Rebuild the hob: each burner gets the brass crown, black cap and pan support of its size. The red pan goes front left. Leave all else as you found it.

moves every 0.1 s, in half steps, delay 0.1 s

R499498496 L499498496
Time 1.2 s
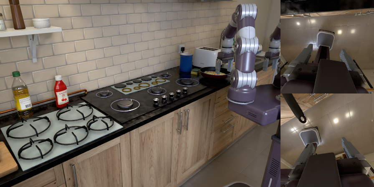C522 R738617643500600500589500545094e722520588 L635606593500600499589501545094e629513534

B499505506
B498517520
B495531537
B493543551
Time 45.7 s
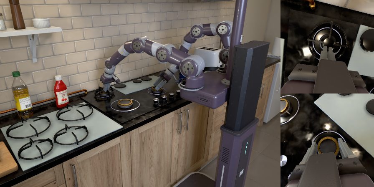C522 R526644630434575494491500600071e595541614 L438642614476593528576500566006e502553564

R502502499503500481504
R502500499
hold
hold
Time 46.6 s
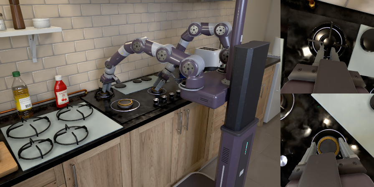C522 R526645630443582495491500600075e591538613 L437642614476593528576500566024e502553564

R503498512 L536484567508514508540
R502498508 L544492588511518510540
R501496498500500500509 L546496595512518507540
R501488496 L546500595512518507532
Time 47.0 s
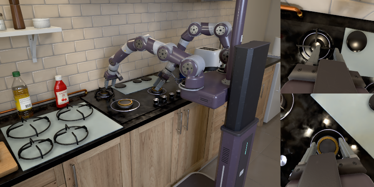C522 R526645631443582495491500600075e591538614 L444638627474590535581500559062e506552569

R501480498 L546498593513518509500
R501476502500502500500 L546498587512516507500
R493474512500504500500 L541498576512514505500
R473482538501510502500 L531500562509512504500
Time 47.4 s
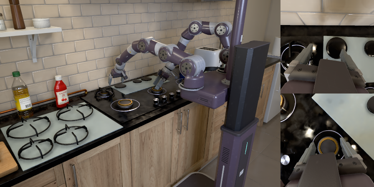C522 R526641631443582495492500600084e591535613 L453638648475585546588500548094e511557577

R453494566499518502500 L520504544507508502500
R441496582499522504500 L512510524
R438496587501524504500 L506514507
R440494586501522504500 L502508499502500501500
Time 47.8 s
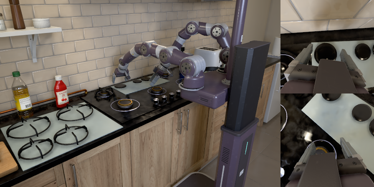C522 R516639644442581501503501600084e586537619 L458640658476582551591500542094e514563581

R440494586501522504500 L503502497
R441496588503522503500
R438496587503520503500
R443496579501518504500
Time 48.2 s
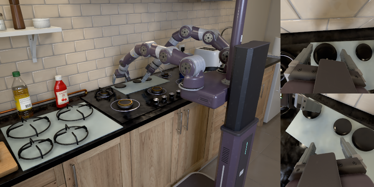C522 R503638663441580511519500598084e578545627 L458641658475582552591500542094e514563581

R451496571501516504500
R462498558503512503500
R473502540503510503500
R487508520
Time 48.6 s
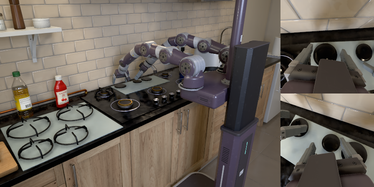C522 R491638679442579518530500595084e574558632 L458641659476582552591500542094e514563581

R496512507
R502510499
hold
R503498497500500500500
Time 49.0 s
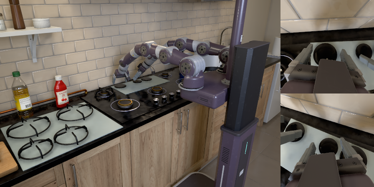C522 R489641682442579520533500594084e573565632 L458641658476582552591500542094e514563581

hold
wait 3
R503498497
R503498495 L503498495
hold
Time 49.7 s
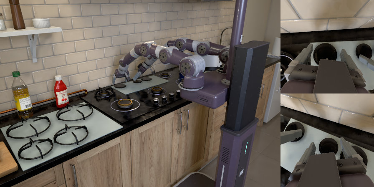C522 R489641682442579520533500594084e573565632 L458641658476582552591500542094e514563581

hold
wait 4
R502508499 L501508502
R502518499 L499520504
R502522499 L499522504
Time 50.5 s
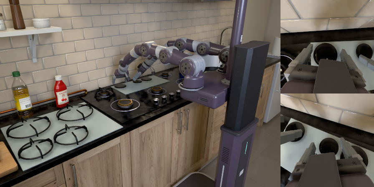C522 R489642682442579520533500594084e573566632 L458642658476582552591500542094e514564581

R502520499 L501516502
R504512499 L503510497
R505506497 L506506490
L507502488
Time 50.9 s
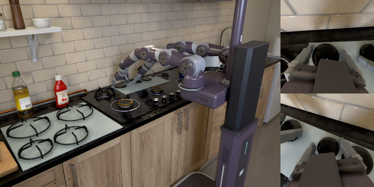C522 R489646682442579520533500594084e573570632 L457647659476582552591500542094e513569582

L508500490
L506500492
hold
hold
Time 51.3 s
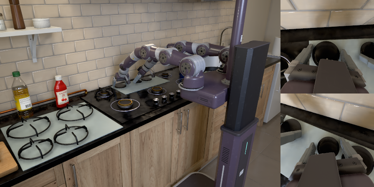C522 R489647682442579520533500594084e573570632 L458648658476582552591500542094e513567581

R504498499500500500460
R504498499500500500460
R503498497500500500460
hold
hold
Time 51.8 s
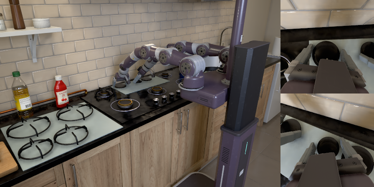C522 R489647682442579520533500594084e573570632 L458648658476582552591500542094e513567581

hold
R504498499500500500490
R504498499500500500490
R504498499501500502490
L503496497500500500460
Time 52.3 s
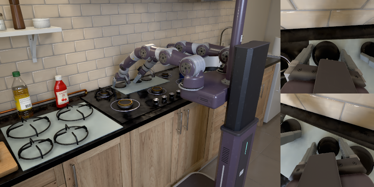C522 R489647682442579520533500594075e573571632 L458648658476582552591500542094e513567581

R504498499500500500500 L503498497500500500460
L502498499500500500460
hold
hold
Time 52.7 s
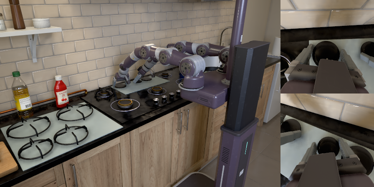C522 R489647682442579520533500594075e573571633 L458648657476582552591500543093e513567581

hold
R503496497
R503484497
R505468495 L503496497
R515450479500498500500 L503482495
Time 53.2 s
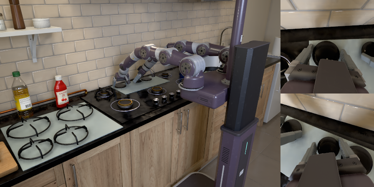C522 R489645682442579520533500594075e573569632 L458648658476582552591500542093e513567581

R529440461500494500500 L504464491
R548452438500488500500 L508442467
R559474420500482500500 L515434440
R566486414500480500500 L521452414
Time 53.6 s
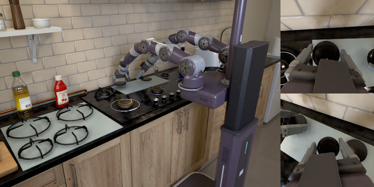C522 R496635672440578517527500596075e575551630 L459639653475581552591500542093e514558580

R567490416499480498500e525444479 L520480397e498422455
R564494415498480499500e525450477 L520492387498498499500e497436451
R560496416498480501500e511478489 L520496387498496499500e505450447
R562496415500478500500 L524498388
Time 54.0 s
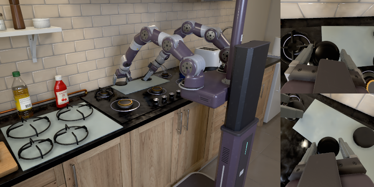C522 R509634654439578508512500599075e582537624 L463634631475582552590500543093e514539569

R565490417500478500500 L524494388498496501500
R558492422499480498500 L524492388498494501500
R550496433499482498500 L524494388499494498500
R538500448498486501500 L523496391499492498500
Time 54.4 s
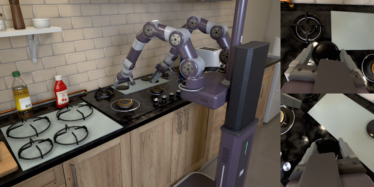C522 R522632637438579499497499600075e588529617 L467633607473582551588500547093e518531555

R528504464498488501500 L521496391498490501500
R515510479 L519494400498490501500
R507512494 L517496409499490498500
R504510499 L515498426499492498500e507488463
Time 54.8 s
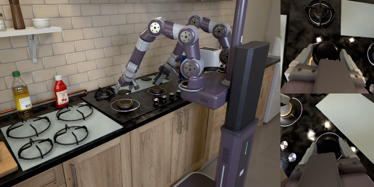C522 R527634630439579494491500600075e591528615 L471632584469582549585500553093e524527541

L512502445498494501500e504492476
L506508469
L505514488500498500500
L501508498
